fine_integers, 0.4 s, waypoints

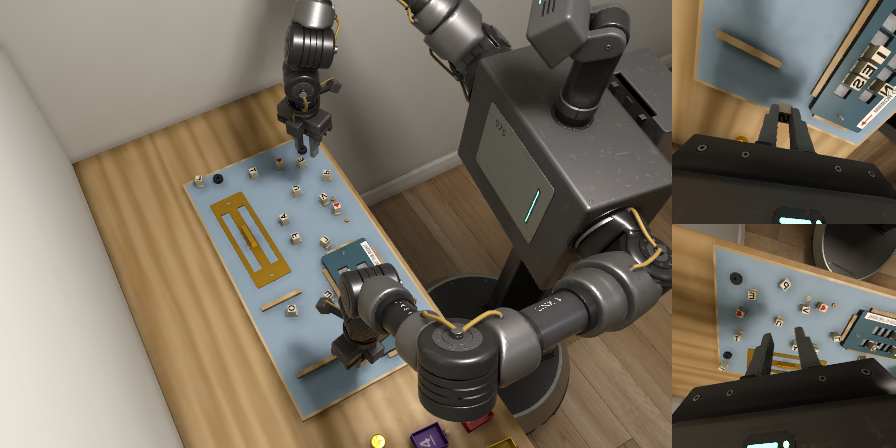R 421 -329 992, 0 0 -100, -58 81 0, 31. L 472 136 897, 0 0 -100, -94 -35 0, 16. Base. Camera 655 539 2061, -18 -51 -84, -94 34 -1
42123,-32929,99180,-9547,29893,28,3071,47178,13638,89673,-25829,17869,-50,1578,0,0,0

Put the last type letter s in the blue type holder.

42147,-32964,99132,-9525,29891,59,3071,45372,11149,90631,-29612,10457,-48,0,-14,0,-5
